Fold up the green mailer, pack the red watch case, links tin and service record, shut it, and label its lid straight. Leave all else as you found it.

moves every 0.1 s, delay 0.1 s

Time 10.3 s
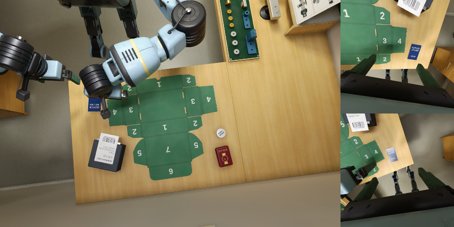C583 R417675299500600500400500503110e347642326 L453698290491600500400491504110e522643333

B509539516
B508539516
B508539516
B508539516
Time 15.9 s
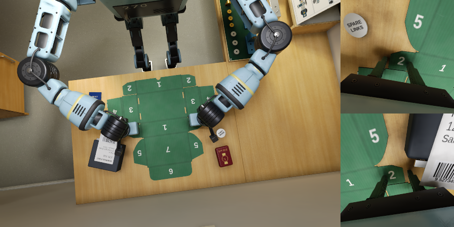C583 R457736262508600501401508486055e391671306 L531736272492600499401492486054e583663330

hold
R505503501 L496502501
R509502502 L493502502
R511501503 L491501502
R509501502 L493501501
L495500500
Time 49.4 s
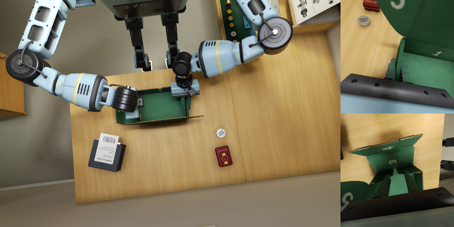C583 R465722287499600508487492599038e391659305 L519732286512576436401506488011e581658329

R498516500 L502520499
L502518498498499498509
hold
L502517497
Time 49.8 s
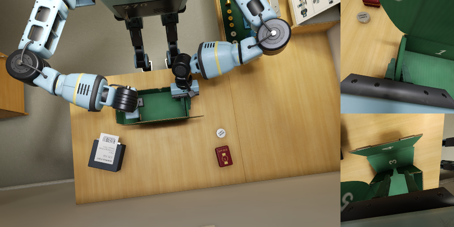C583 R465722287499600508487492599038e391659305 L519734286513579440401507488012e581658329

L502518497
hold
hold
hold
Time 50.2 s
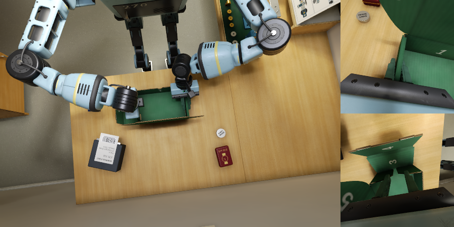C583 R465722287499600508487492599038e391659305 L519734286513579440401507488012e581658329

hold
R498495500 L502514497
R497475500500498500500 L502512497
R497468499498492498500 L502511497
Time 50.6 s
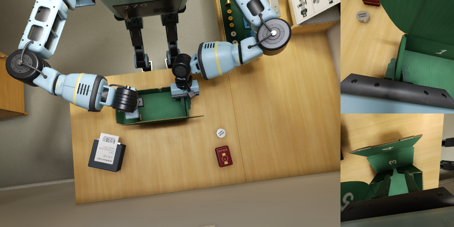C583 R464717287499600509485491599040e390657306 L519734286513579440401507488012e581658329

R495475500498486498500
R490485501498483497500
R485491500498482497500e483494507
R482495500498482497500e479496509
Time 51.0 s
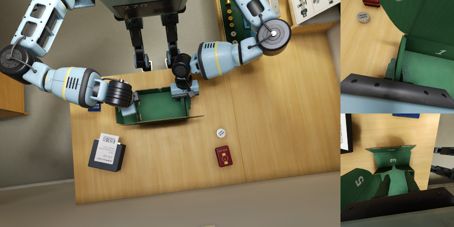C583 R461709288501600505466495594040e385653308 L519734286513578439401507488012e581658329

R481498501498482497500 L502512497497499498500
R480501501498482497500
R480501501498482498500
R481500501498483498500
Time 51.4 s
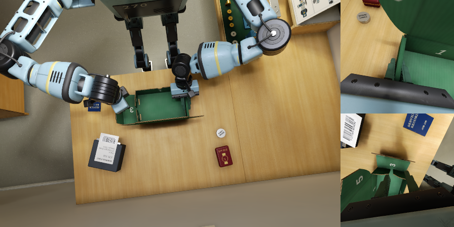C583 R452708289505600502441501581040e375654313 L519734286513578439401507488012e581658329

R481500501498483497500
R480501501499482497500
R480501501499482497500
R481500501498483498500
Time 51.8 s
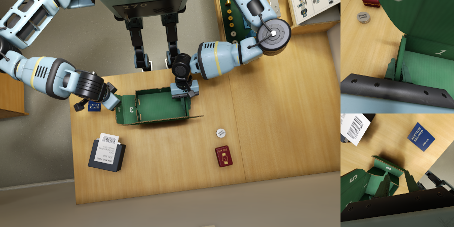C583 R443707290509600501422506562040e365656319 L519734286513578439401507488012e581658329

R481500501498483498500
R481501501498482497500
R481504501498482497500
R483509501498482497500
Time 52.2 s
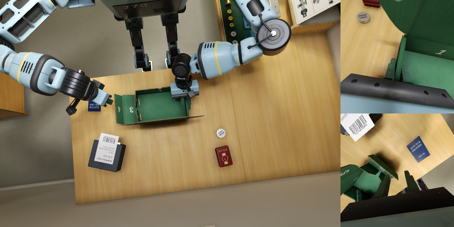C583 R435707291513599500409512539040e357657325 L519734286513578439401507488012e581658329

R488515500498482497500e488505512
R494518499498482498500
R498520499498482498500
R500521499498483497500
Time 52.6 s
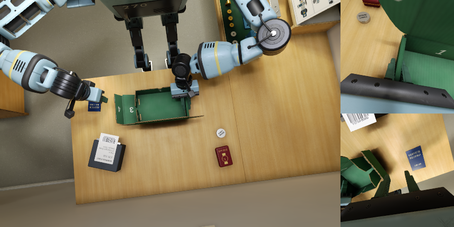C583 R431714292517598501402517509040e353660329 L519734286513578439401507488012e581658329

R500523498498484497500
R500530498499486498500
R501534499499491499500
R501524499499496499500
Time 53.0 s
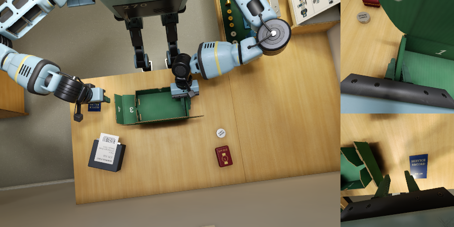C583 R431726292520598502403520489040e353666330 L519734286513578439401507488012e581658329

hold
hold
hold
hold
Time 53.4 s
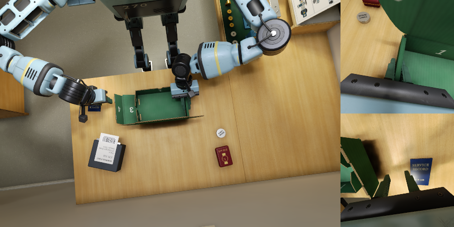C583 R431728292521598502403521488040e353666330 L519734286513578439401507488012e581658329

hold
R500501497
R500502496
hold
hold
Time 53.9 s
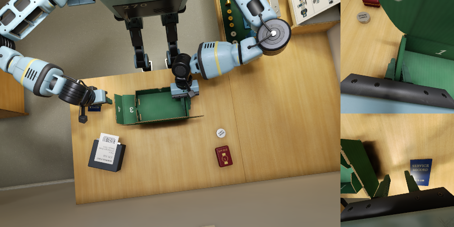C583 R431728292521598502403521488040e353666330 L519734286513578439401507488012e581658329

hold
R517501493501500494500
R532500488502500487500
R530497487502499486500e509504491
R521494489502500488500
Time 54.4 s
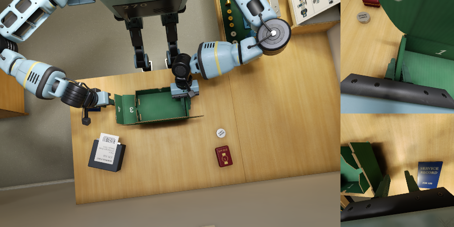C583 R439728289533594504406533489040e356668327 L519734286513578439401507488012e581658329

R517493490501500490500
R519493490501500489500
R527493492502500486500
R534493495502500483500
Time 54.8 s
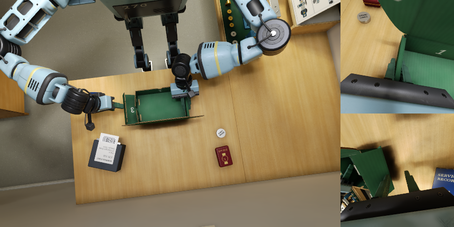C583 R449723285551586506415551489040e358670325 L519734286514578439401508487012e581658329

R536494498502500483500
R534495500502501485500
R531497501502501490500
R526500502500501496500e511501491
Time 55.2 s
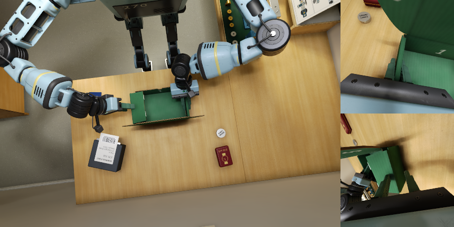C583 R464720285568573508427568491040e362676323 L519734286514578439401508487012e581658329

R516501499496503503500
R507502496492506510500
R503504495490507513500
R502504494489507513500
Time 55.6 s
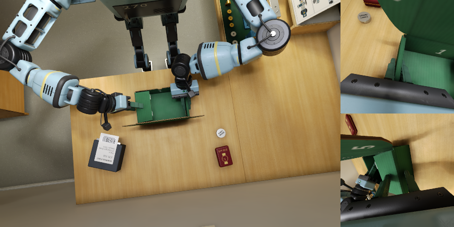C583 R468720285561579498421561490040e365671319 L519734286514578439401508487012e581658329

R501504494488506513500
R501503494488506513500
R501504494488506513500
R501504493488505513500
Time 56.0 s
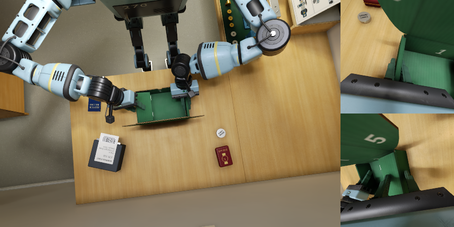C583 R469721284544587479410543489040e370667315 L519734286514578439401508487012e580658329

R501507493488504513500
R501509493487504513500
R501510493487503513500
R501510494487502513500e524497489
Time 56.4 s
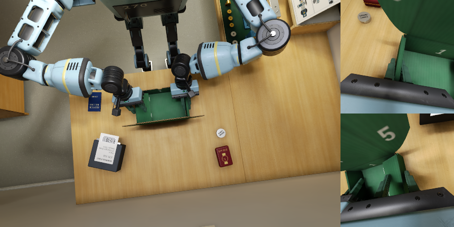C583 R469724281523587457403520488040e379666310 L519734286514578439401508487012e580658329

R500510494487502513500
R500511494487501513500
R499512493488501513500
R499510494488500512500
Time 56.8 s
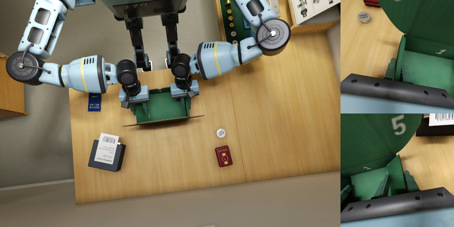C583 R469727280508581442401501488040e390666306 L519734286514578439401508487012e580658329

R499506496493500507500
hold
R499502498500500501500
hold
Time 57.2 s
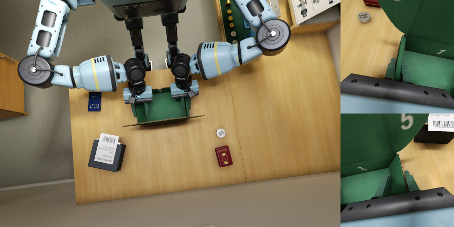C583 R469729279502576435401492488040e394666305 L519734286514578439401508487012e580658329

R500501498
R500501498500500500469
R497502498
R494504497
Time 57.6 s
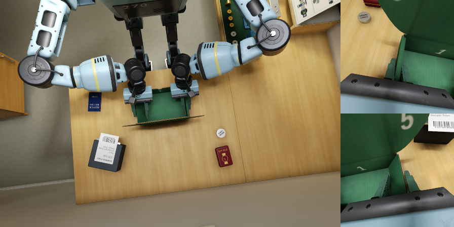C583 R468729279501576435401491488028e393666305 L519734286514578439401508487012e580658329

R494505497
R497507498
R497508498
hold
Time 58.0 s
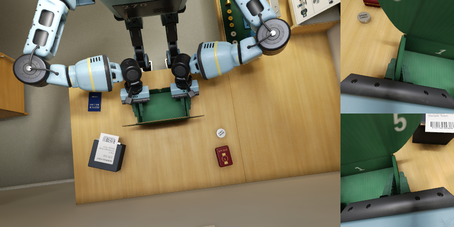C583 R467729278504576435401493486013e390666306 L519734286514578439401508487012e580658329

hold
R498507498
R498507498501502502497
hold
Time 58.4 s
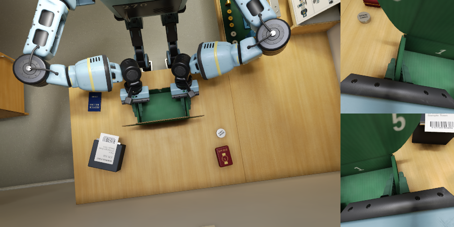C583 R466729278504576435401493486011e390666306 L519734286514578439401508487012e580658329

hold
hold
hold
hold
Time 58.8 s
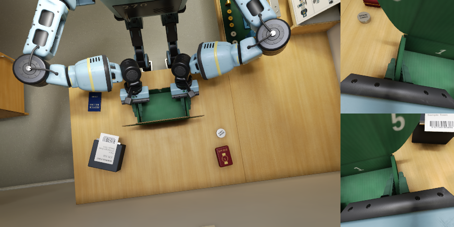C583 R466729278504576435401494487011e390666306 L519734286514578439401508487012e580658329

R498508498
R498513498
R497519498
R497524498
